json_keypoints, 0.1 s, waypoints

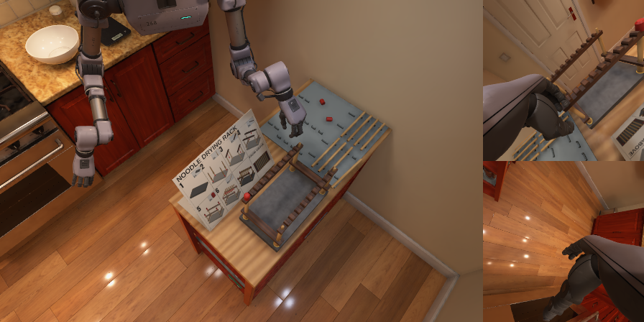R 299 -495 46, -40 -46 -79, 91 -8 -41, 96, tips 15 -12 123, 26 105 124, 5 106 125, -16 106 122, -40 102 103. L 477 336 262, 1 4 -100, -94 -35 -2, 29, tips 15 -25 124, 22 -69 125, 5 -68 125, -11 -40 66, -27 -38 59. Base. Camera 1091 -29 1204, -49 14 -86, 28 96 0
{"right": {"points": [347.1, -439.3, 140.7, 246.7, -489.8, 69.2, 352.2, -499.5, 21.9], "thumb": [15.0, -12.1, 123.1], "index": [25.9, 105.4, 124.4], "middle": [5.0, 106.3, 125.3], "ring": [-16.1, 106.2, 121.7], "little": [-39.7, 102.0, 103.2]}, "left": {"points": [475.5, 331.2, 381.8, 454.0, 327.4, 261.3, 499.7, 344.5, 262.5], "thumb": [14.8, -24.7, 124.5], "index": [22.4, -68.6, 125.3], "middle": [5.0, -68.4, 124.9], "ring": [-11.3, -40.0, 66.2], "little": [-27.1, -37.8, 59.1]}, "base": [0.0, 0.0, 0.000]}

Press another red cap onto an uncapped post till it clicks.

{"right": {"points": [347.1, -439.0, 140.7, 246.7, -489.8, 69.2, 352.2, -499.5, 22.0]}, "left": {"points": [386.4, 437.1, 332.5, 368.6, 426.0, 211.9, 402.4, 460.9, 213.5], "thumb": [14.7, -24.8, 124.5], "index": [22.1, -68.5, 125.3], "middle": [5.0, -68.5, 124.8], "ring": [-11.5, -40.0, 66.3], "little": [-27.4, -37.8, 58.7]}, "base": [-0.4, 0.2, -0.001]}
